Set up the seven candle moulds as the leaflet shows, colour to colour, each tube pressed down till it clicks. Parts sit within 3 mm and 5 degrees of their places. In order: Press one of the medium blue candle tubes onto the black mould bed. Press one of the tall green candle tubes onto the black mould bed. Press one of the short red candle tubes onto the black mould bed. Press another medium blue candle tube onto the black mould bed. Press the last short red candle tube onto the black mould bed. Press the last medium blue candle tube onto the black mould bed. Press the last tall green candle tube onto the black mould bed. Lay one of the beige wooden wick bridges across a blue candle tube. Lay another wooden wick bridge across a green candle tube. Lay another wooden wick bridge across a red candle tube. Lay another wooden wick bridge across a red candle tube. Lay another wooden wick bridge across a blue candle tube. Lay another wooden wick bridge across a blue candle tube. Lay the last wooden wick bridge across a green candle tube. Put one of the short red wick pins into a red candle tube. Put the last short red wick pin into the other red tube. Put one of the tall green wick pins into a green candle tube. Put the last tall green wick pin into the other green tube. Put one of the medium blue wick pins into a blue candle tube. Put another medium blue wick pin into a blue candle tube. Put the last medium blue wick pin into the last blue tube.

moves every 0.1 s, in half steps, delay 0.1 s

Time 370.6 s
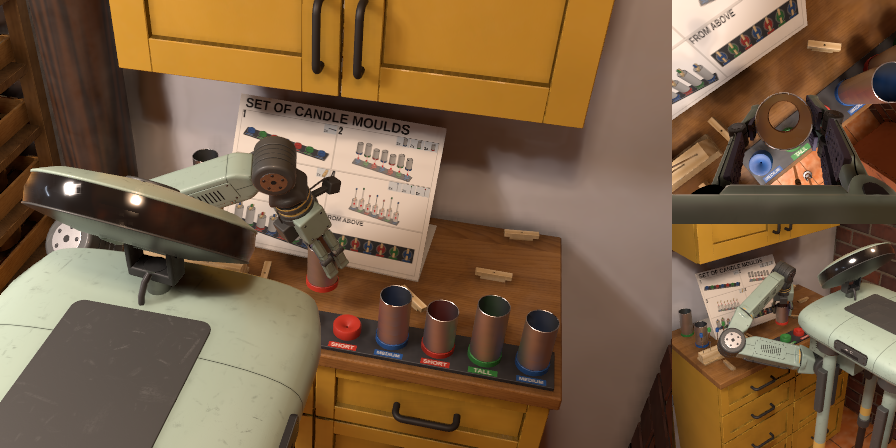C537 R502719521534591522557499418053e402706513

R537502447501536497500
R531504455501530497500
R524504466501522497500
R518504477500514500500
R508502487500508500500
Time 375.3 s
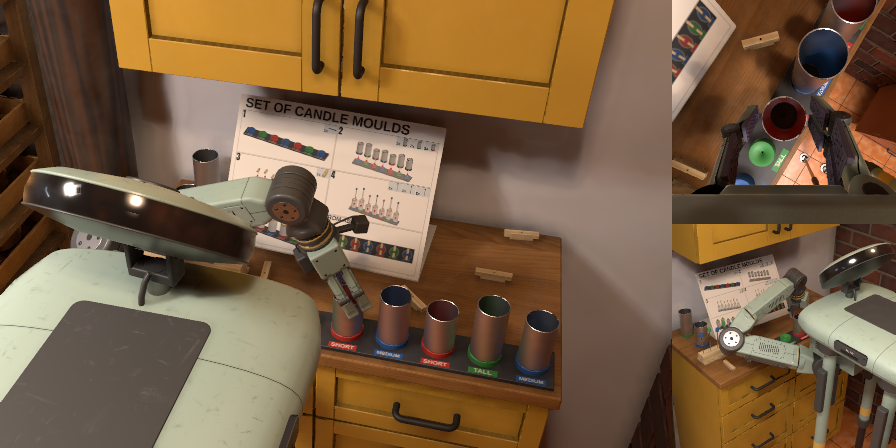C537 R511725509540591513531500405064e407710517

R454460539501500491500
R437466555502500489500
R425474564502498489500
R416478571502498489500e441548457
R413484574502498489500e442534448
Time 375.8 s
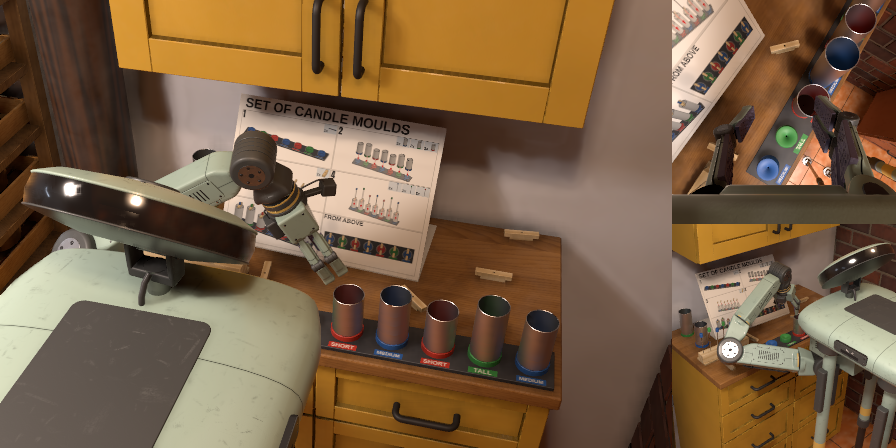C537 R496714522548587514531498405074e394719509

R415486573502498489500
R414490576502496489500
R415494578504496488500e466534461
R416498575504498488500e464518455
R416498575504498488500
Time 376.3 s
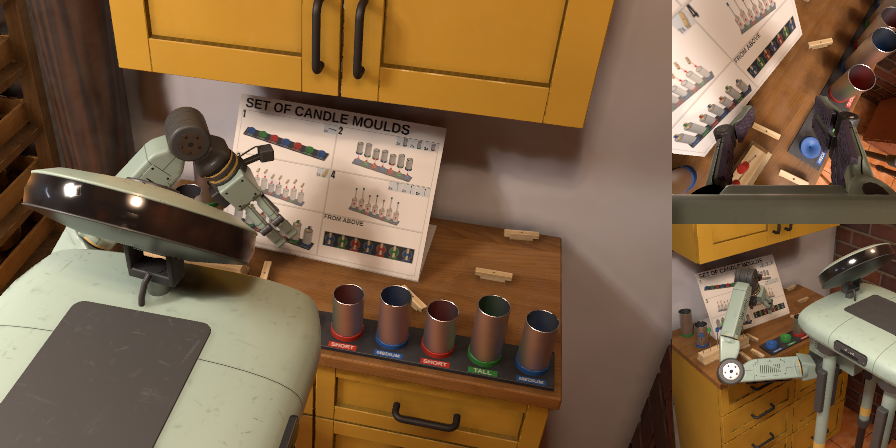C537 R476711540557581516532496405074e386727500

R418500575505496490500
R416502577504496492500
R416506577502498495500
R419510578
R423514577502500506500e495466498
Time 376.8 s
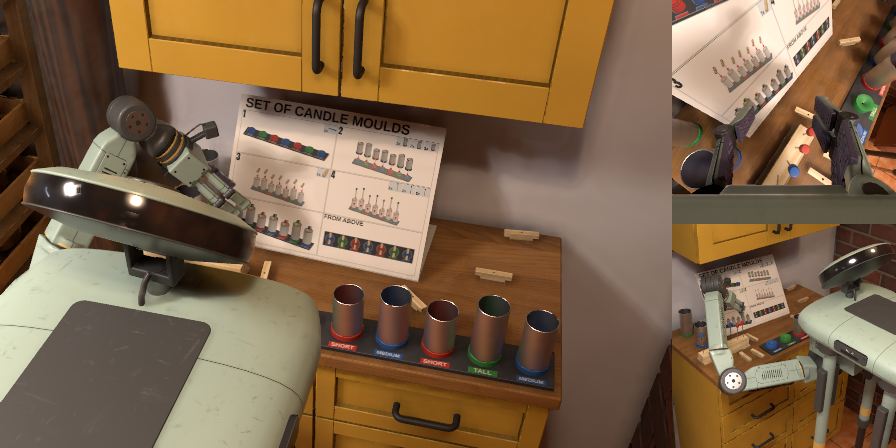C537 R451712562564575519533496406074e383732496

R426516574501502510500e496444493
R429516564501502515500e499436496
R442516552501502515500
R455512541500502513500
R467512528499502511500e508472506
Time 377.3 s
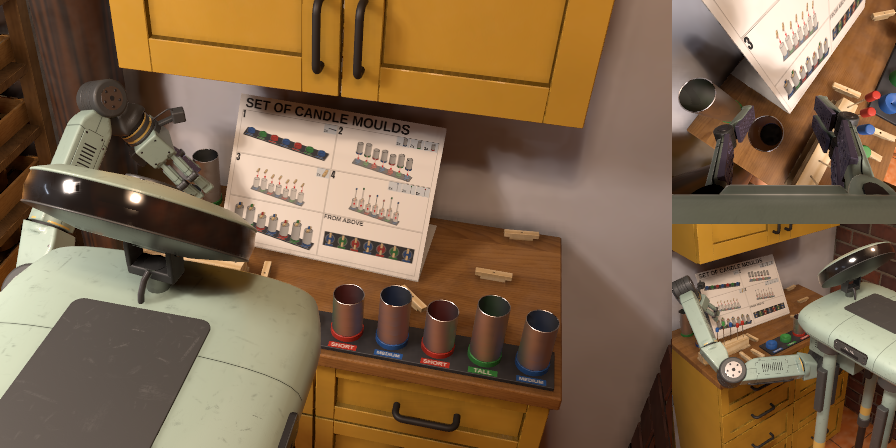C537 R434715577558579518531498405074e383721496

R484506514
hold
hold
hold
R503516501
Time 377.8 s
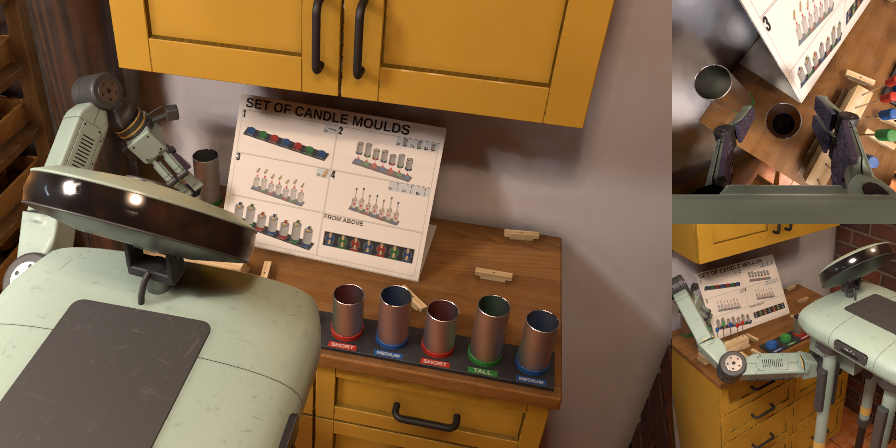C537 R430717581555582517530500405074e384717497

R503534501
R501546502
R500550500
R500548500
R500544500
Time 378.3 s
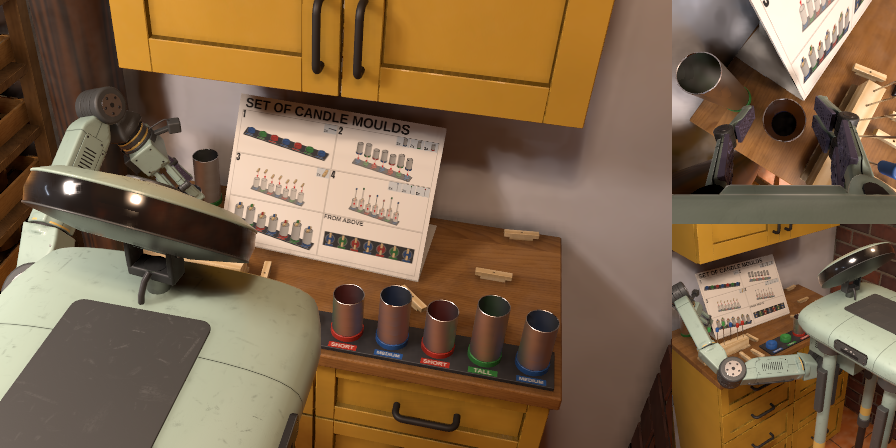C537 R430727581555582517530500405074e382725495

R500530500
R500522500
R500510500
hold
hold
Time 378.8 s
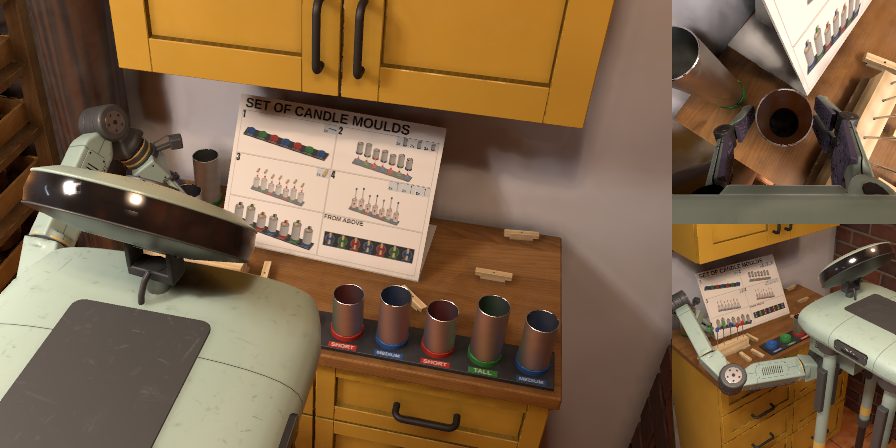C537 R430733581555582517530500405074e381728494

R502500499500500500466
hold
R500500500
hold
hold
hold
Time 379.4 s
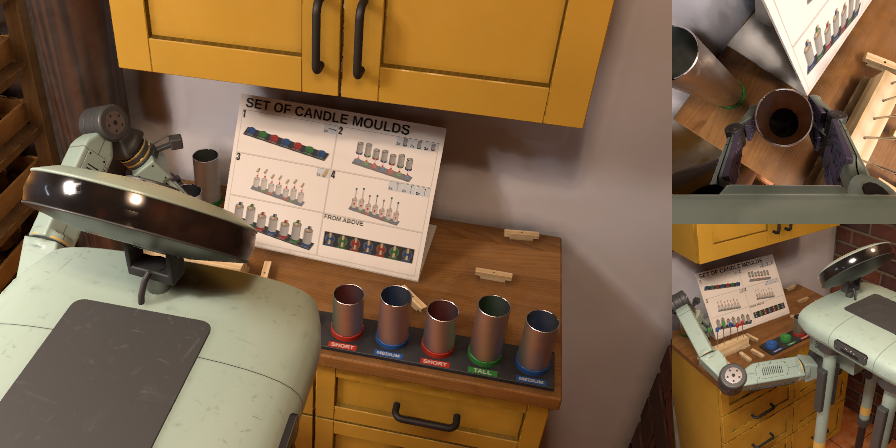C537 R430733581555582517530500405054e381728494

hold
hold
hold
hold
R502480499
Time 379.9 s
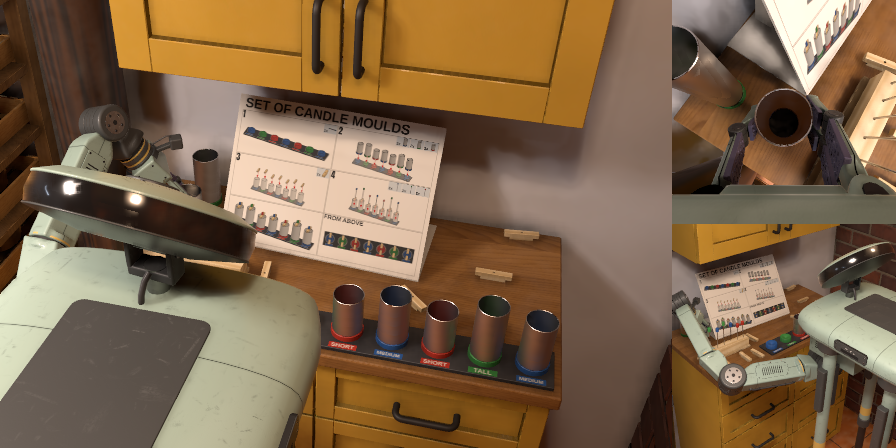C537 R430733581555582517530500405053e381728494

R504460494
R513444483497500499500
R525440468494502496500
R546446457491504492500
R564458451492506490500
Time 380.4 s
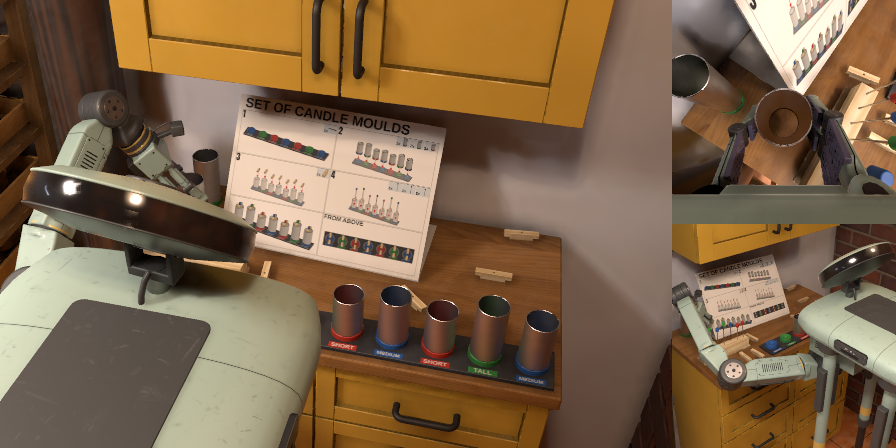C537 R433723578556582515530498405053e382722495

R583470453495508491500
R598482454499508490500
R604490452502510493500
R600496447504512494500
R586496437505512496500
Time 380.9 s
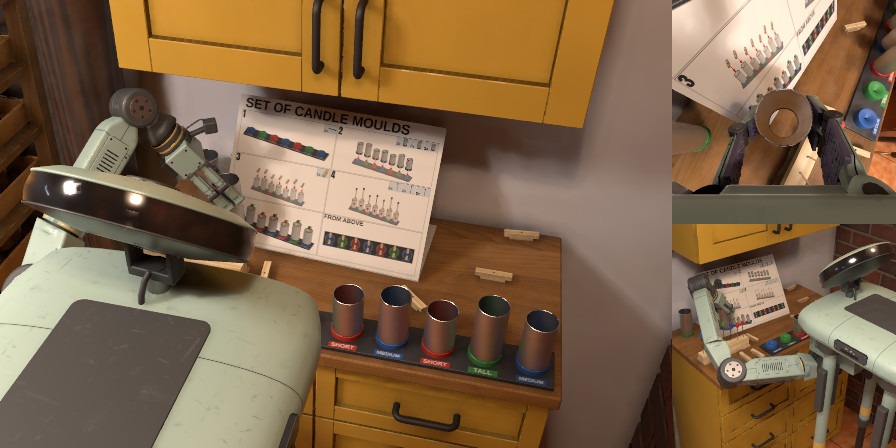C537 R458715564562578509522493403053e383723496

R573496422504512499500
R553496408503512503500
R533496398504512505500
R516500391502512506500
R505502391502512506500
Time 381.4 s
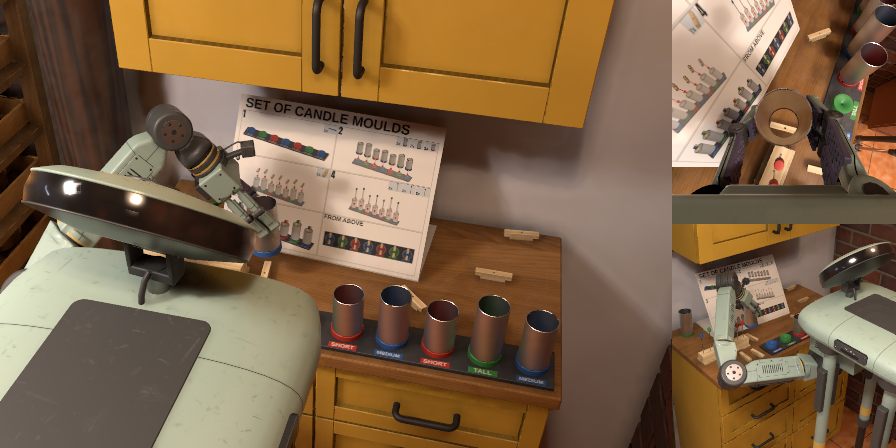C537 R472715541561579506512498401053e379724491

R496506402500510506500
R493506418500508506500
R494504439499506504500
R496504457501506502500
R497502478
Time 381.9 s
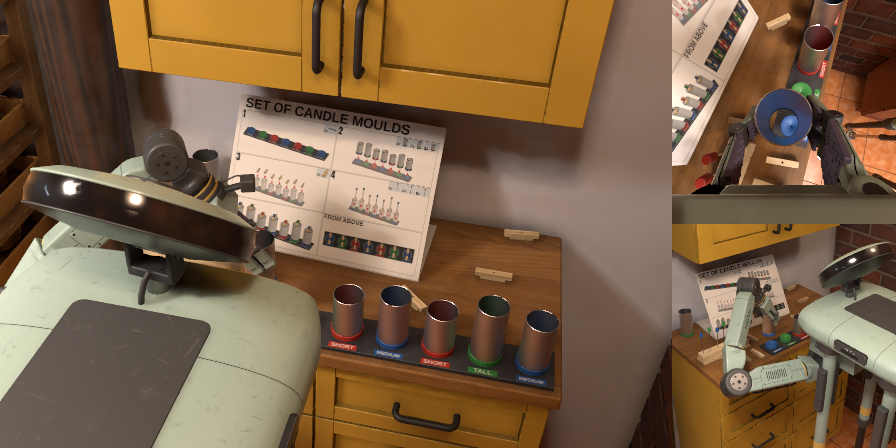C537 R471716520558582504506500400053e375724485

hold
hold
R500500500
R500502500
R499514498
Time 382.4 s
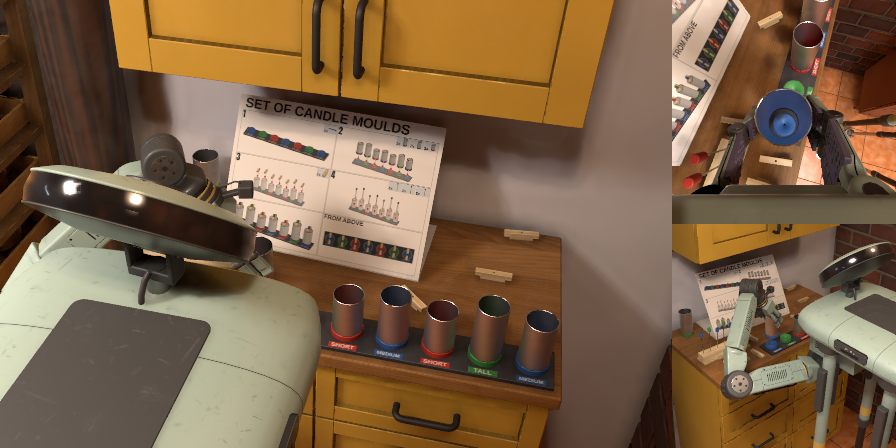C537 R471716517558582503504500400053e375725484

R499526498499500503500
R500536500
R500542500
R500540500
R500534500
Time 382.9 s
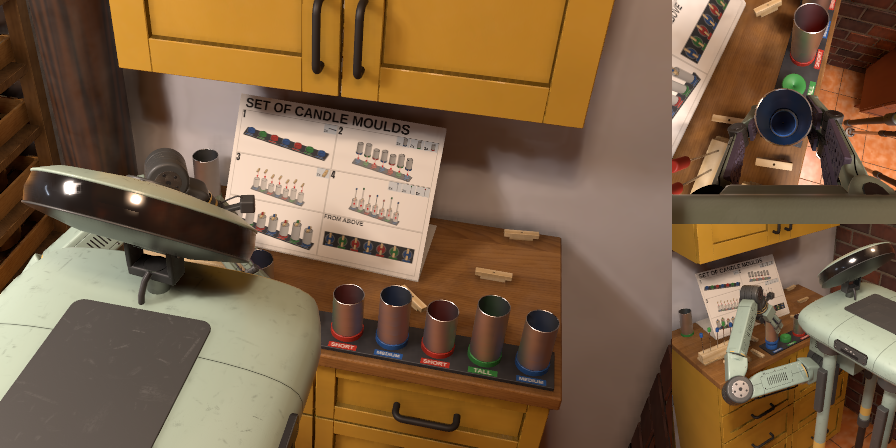C537 R471725517557582502504499400053e374730483

R500528500
R500524500
R498522501
R499520498
R500522500
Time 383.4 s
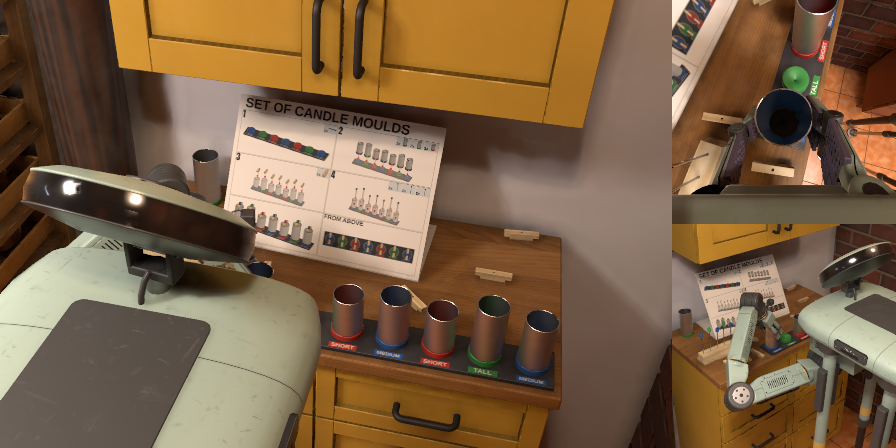C537 R471731517558582502504500400053e374736481

R500526500
R500522500
hold
R500506500
R500500500
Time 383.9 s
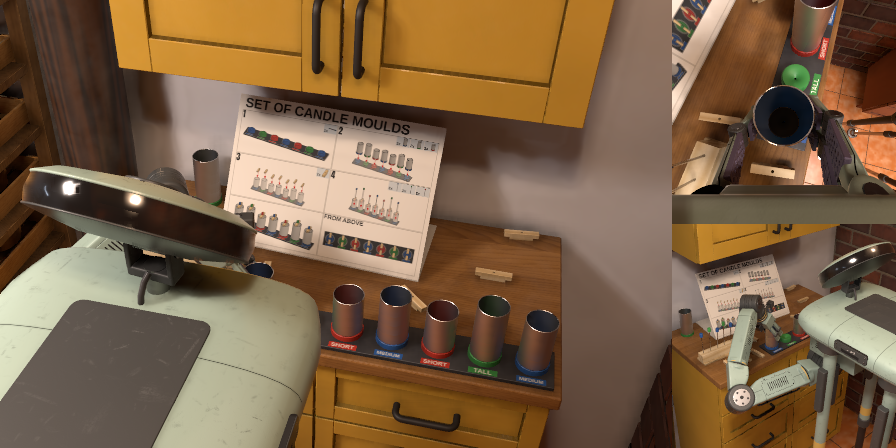C537 R471732517558582502504500400053e374738480

R500498500
hold
hold
R500496500
hold
hold
R500500500500500500500
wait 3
R500500500500500500510
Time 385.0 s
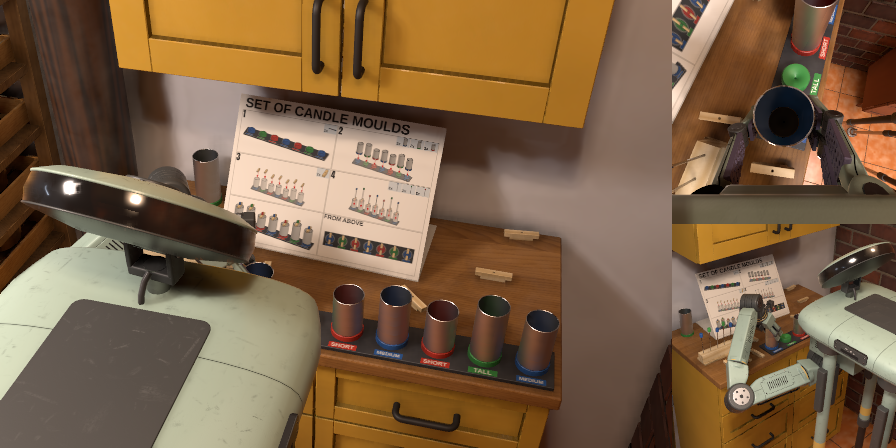C537 R471732517557582502504499400053e374737480

R500498500
hold
hold
hold
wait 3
R500480500
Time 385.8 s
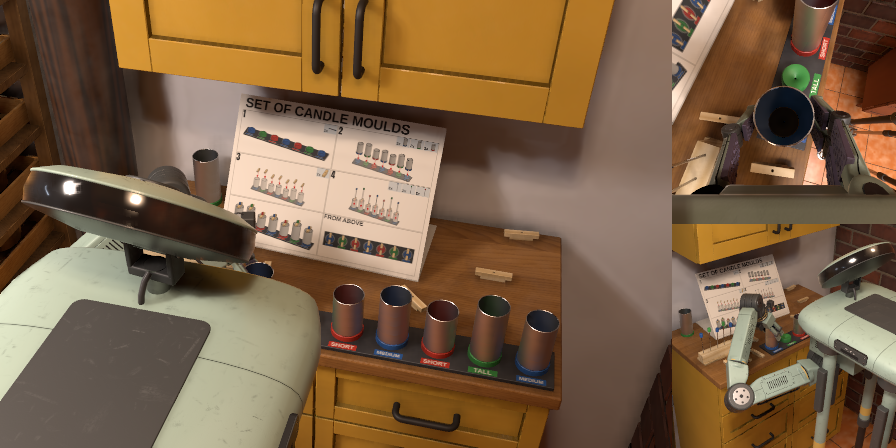C537 R471732517557582502504499400064e374737481

R500460500
R500446500
R498444501
R490444508500496500500
R477448519499492498511
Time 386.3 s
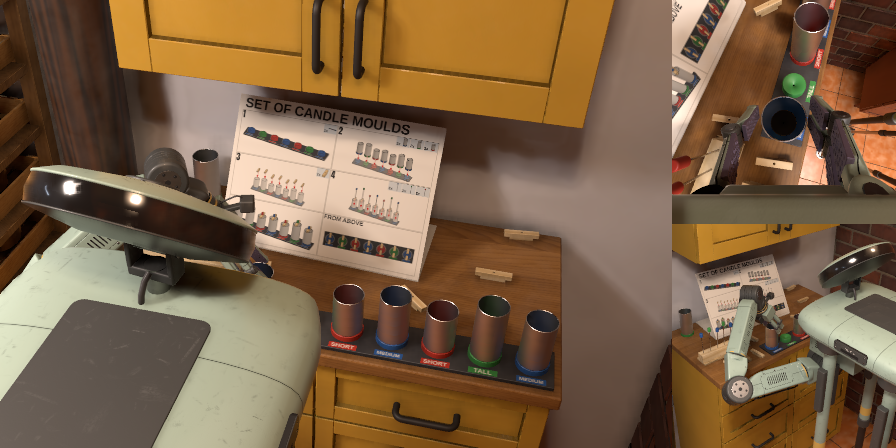C537 R470720517557582502504499400064e375727483

R457454536497486499500
R442460552496480499500
R429464564496476499500
R422470569496474499500
R417474573496472499500e492460471
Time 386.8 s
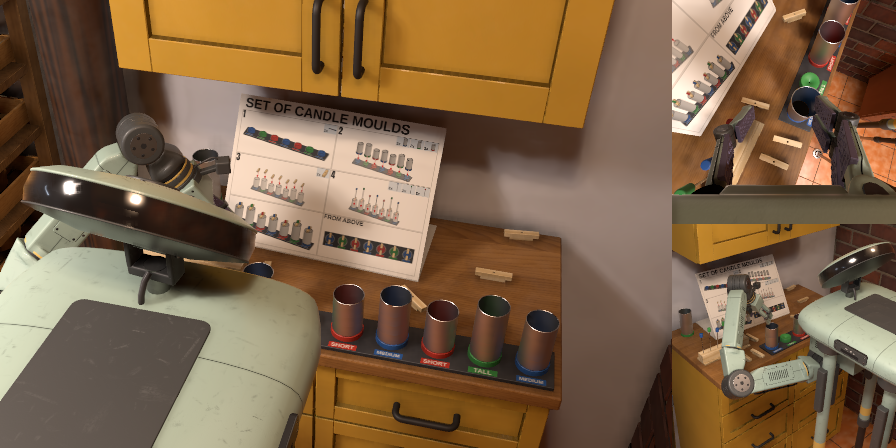C537 R459710528557582508518497402075e374722481

R418478575496472499500e490452463
R416482577496470499500e497458478
R419490578496470499500
R422502580496470499500
R425508583497470499500
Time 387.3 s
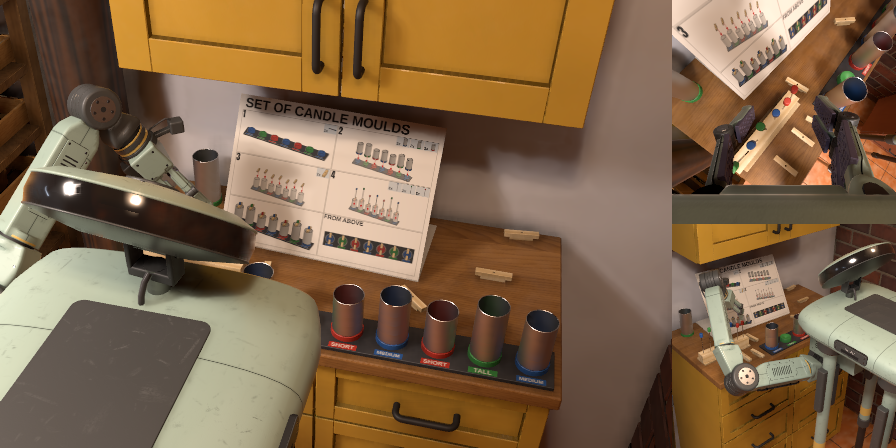C537 R437704548555582517542491410074e373713476

R434520586496470501500
R446532590497468503500
R467542594496468508500
R482550595496470512500
R503556594497472516500
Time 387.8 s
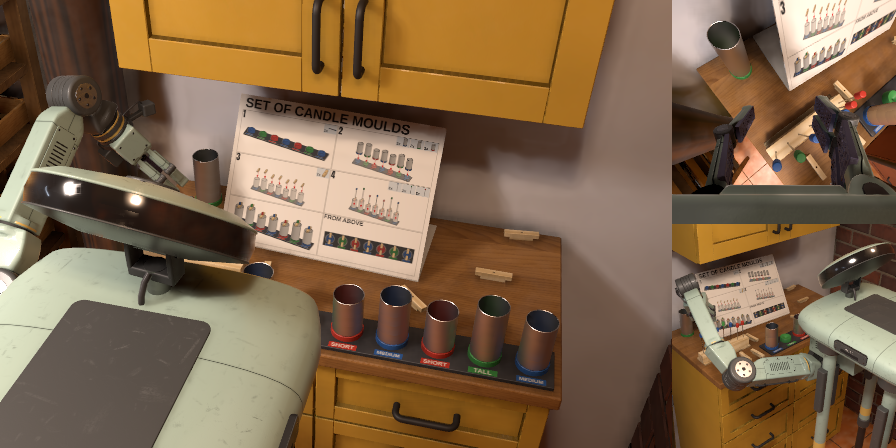C537 R422711573546584528567488427075e377710484

R516558590498472518500
R523550579499474517500
R523542566501478516500
R519532550501484515500
R514522535501488510500
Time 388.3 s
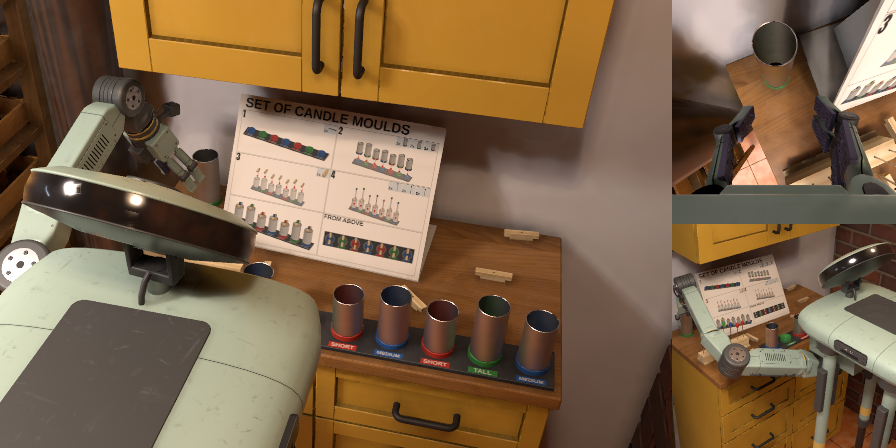C537 R425724593527590534582497443075e385707495

R509512520
hold
hold
hold
R509504514
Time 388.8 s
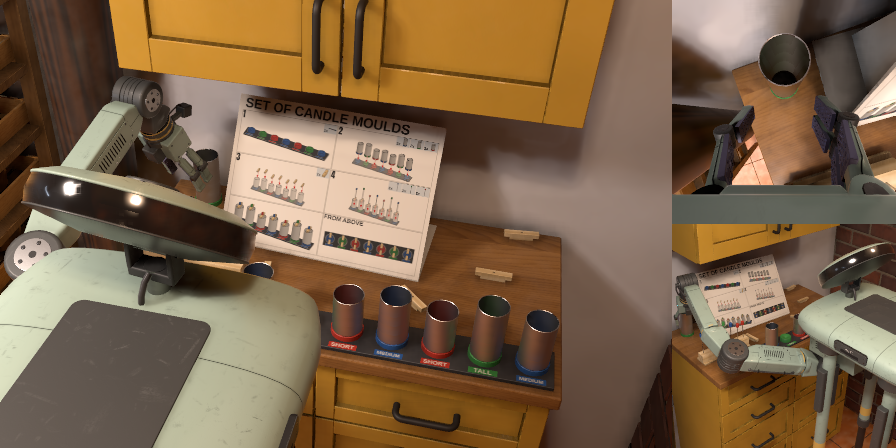C537 R427726597523591535584500446075e386706496

R518508528
R526510538
R526510540
R526508538
R522508535
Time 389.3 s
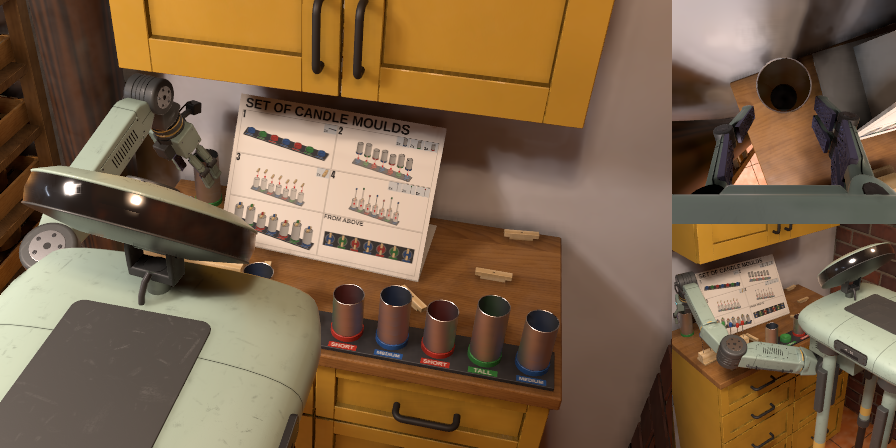C537 R431728604523591535584500446075e391706502

R517506526
R512502517
R505500509
hold
hold
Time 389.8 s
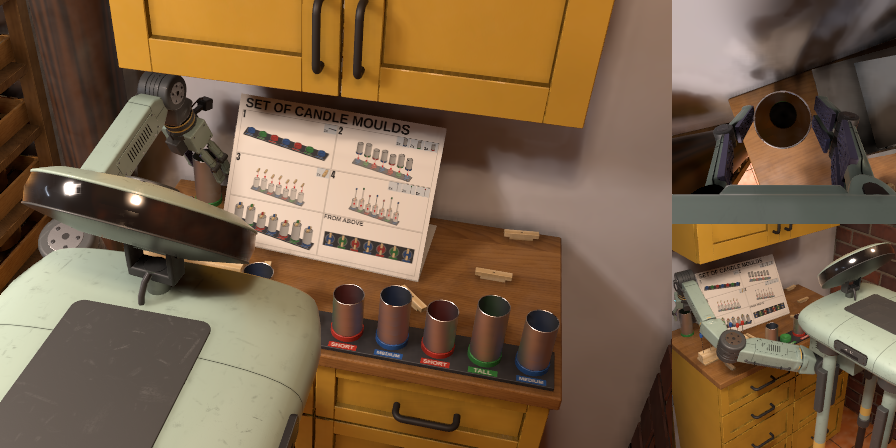C537 R435729610523591535584500446075e396706507

R500500500500500500466
hold
hold
hold
hold
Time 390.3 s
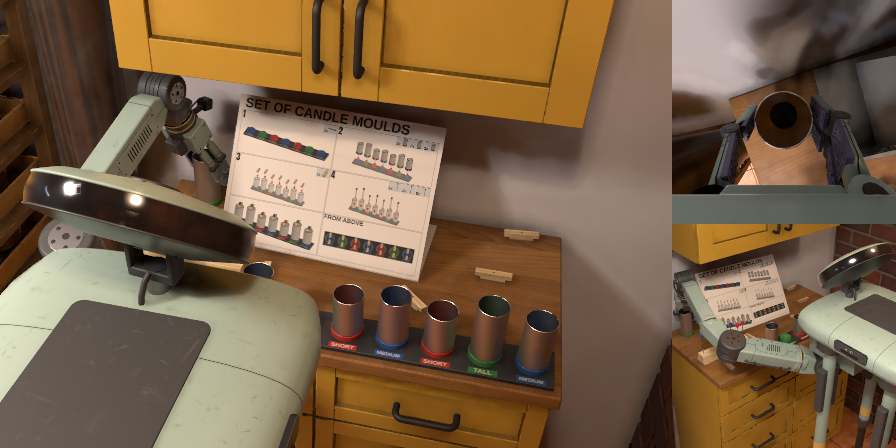C537 R435729610523591535584500446056e396706507

hold
hold
hold
hold
hold
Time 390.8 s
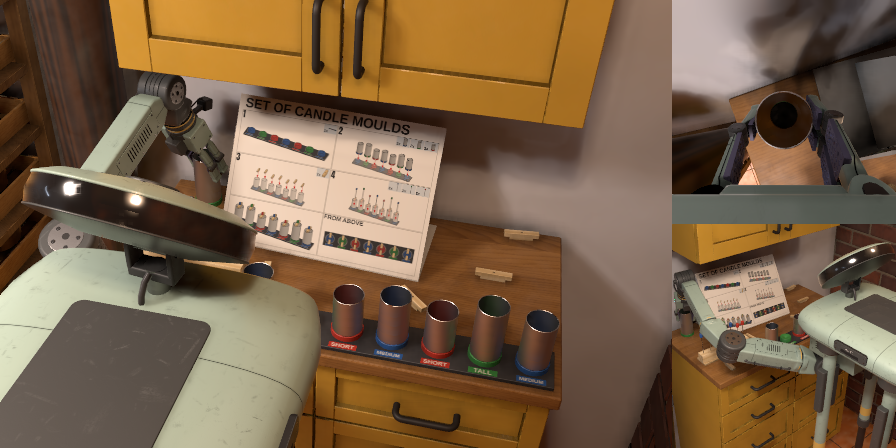C537 R435729610523591536584500446053e396706507

R499484498
R494470494
R476464481500502500500
R456472464497504499500
R436474448496506499500
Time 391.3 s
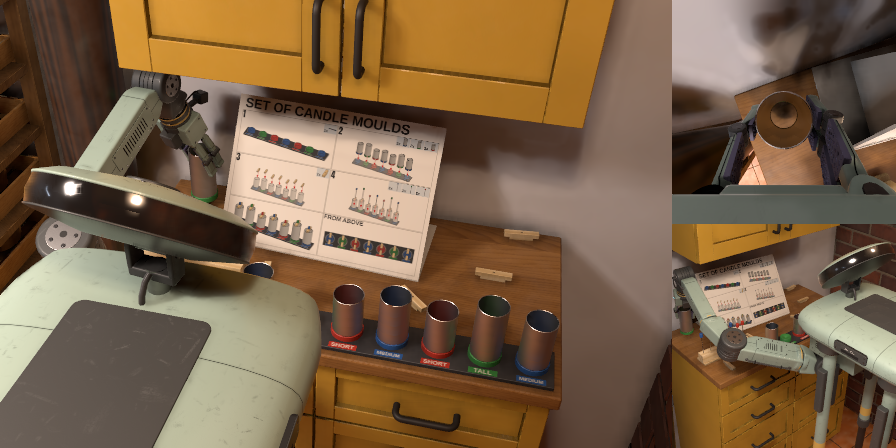C537 R431723606523591535584500445053e394704505

R426474439494508500500
R423474429492510503500
R422476427492510503500
R423476423492512503500
R425476418492512501500
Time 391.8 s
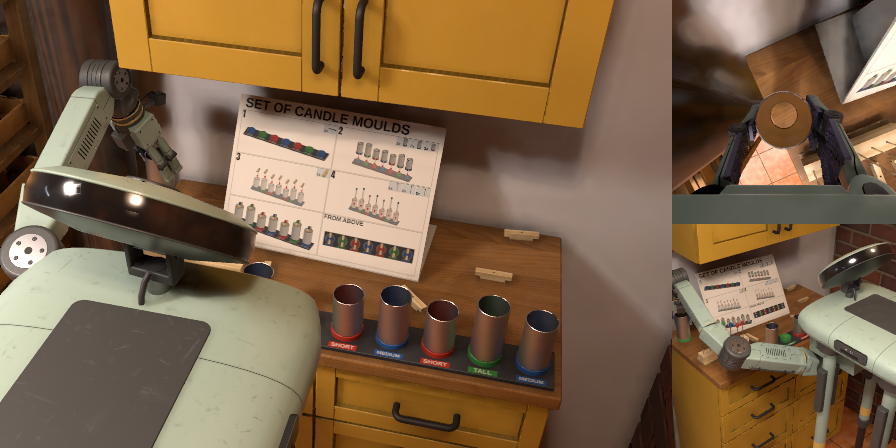C537 R411717588525593528579498438053e384702492

R434476413492512501500
R444476409491514503500
R459478404491516503500e475476433
R474478399491516503500e477474426
R497480398491516503500e480480429
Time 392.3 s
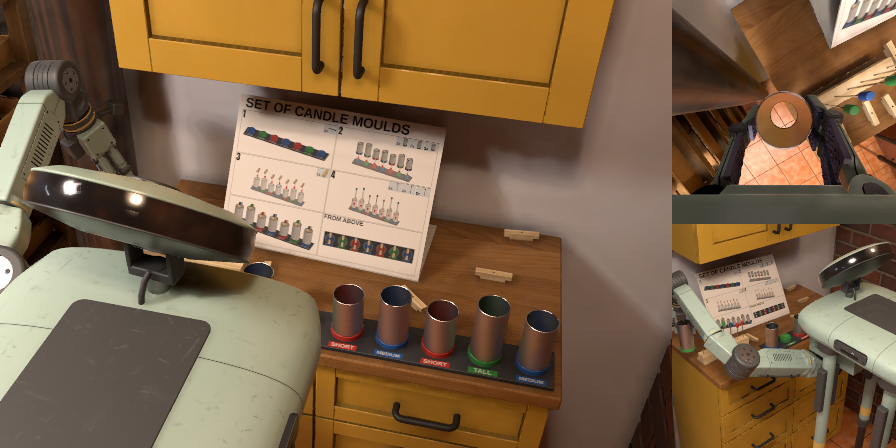C537 R397711564525595519571496429053e376698474

R514482400492518501500e487472424
R536484401492518501500e491474429
R552486404491518499500e492486439
R564490410491518499500
R575494415492518496500
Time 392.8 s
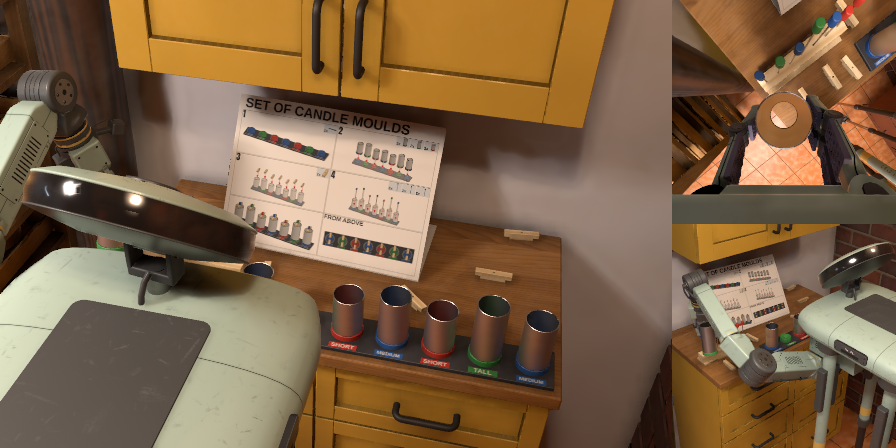C537 R405707541526596511560492421053e373694460

R581496422492516496500
R585496427492516494500
R591496431494516494500
R592498435496516493500
R596500440496514493500e502492495
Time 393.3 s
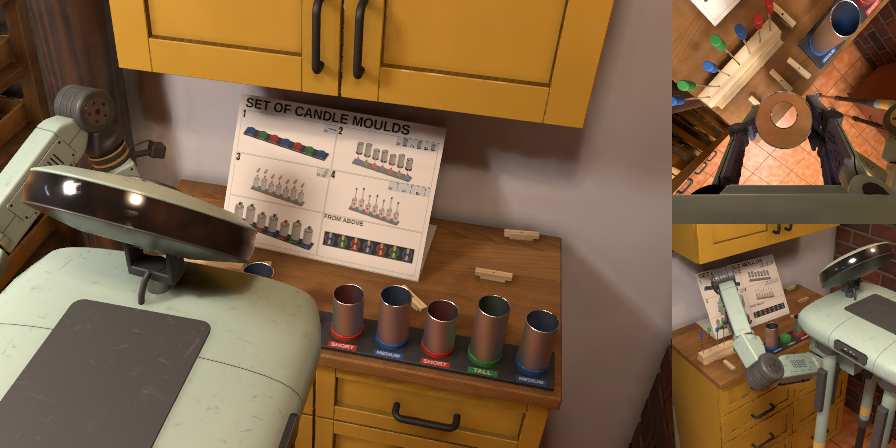C537 R426706521529596502548487413053e372694452

R599502443496514493500e505488502
R599502449497516492500e506488511
R602502452499518492500e504500530
R603504456499518492500e504502543
R605506462501518491500e510494547
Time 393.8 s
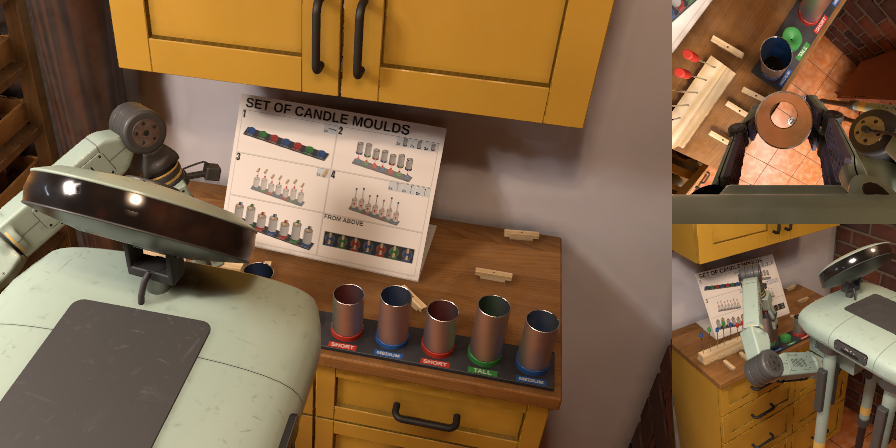C537 R454707506534594496533483407053e373692456

R609508471505520490500e516486552
R607510485507522489500e522482558
R603512505511522490500e526496582
R594514521514520491500e529510598
R578514537516518492500
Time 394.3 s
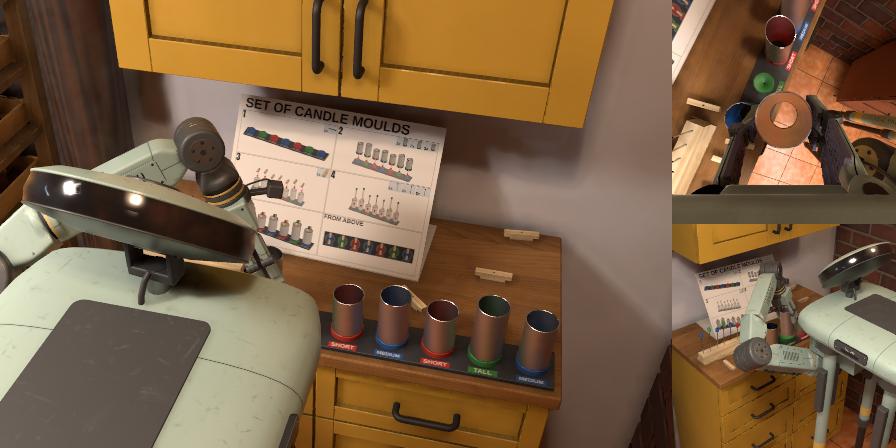C537 R478710503539592495516488402053e378688468

R561512543517516494500
R541508541516512497500e522508552
R528506533512508498500e517512543
R515504520
hold
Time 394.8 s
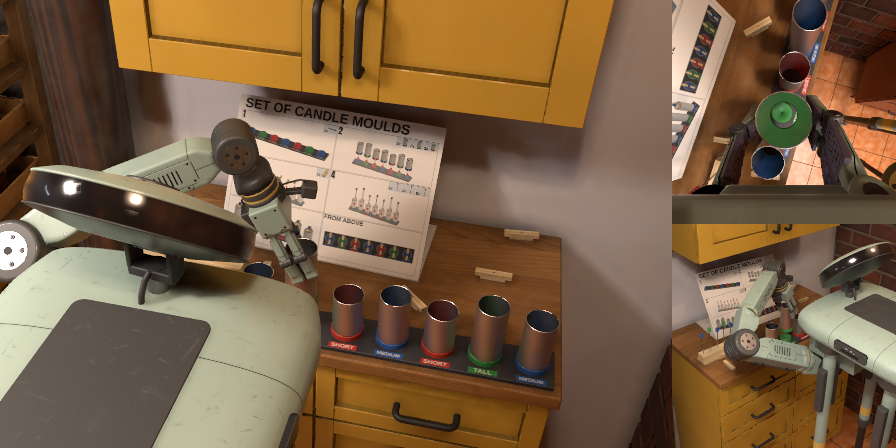C537 R491712513542591501505499400053e385690486

R502498499502500499500
R500500500
R501502502
R501514502
R500526500499502498500
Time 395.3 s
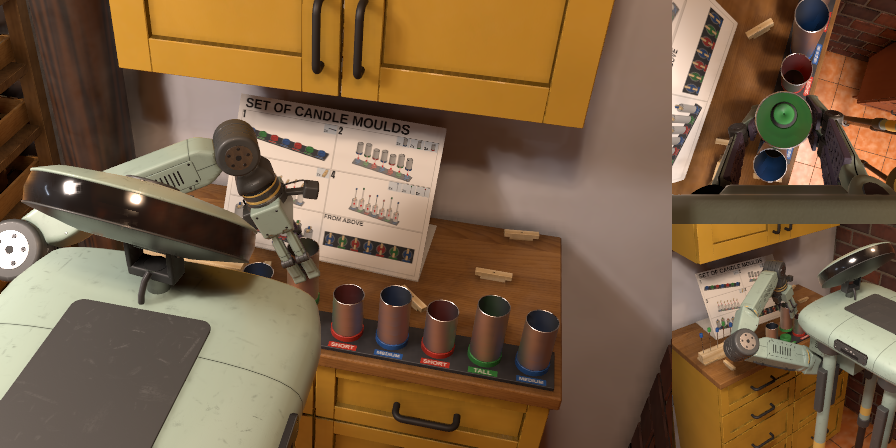C537 R491713513542591502505500400053e385690486

R500538500
R500542500
R500538500
R499532498
R498526501
